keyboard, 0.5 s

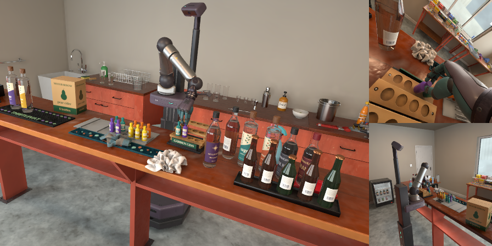R 55 526 1400, 0 100 0, -49 0 -87, 9, tips 15 34 124, 25 57 126, 5 59 125, -10 43 56, -22 42 52. Base. Camera 674, 3 35 93, 100 -9 0

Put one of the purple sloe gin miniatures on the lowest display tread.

> f6 x9
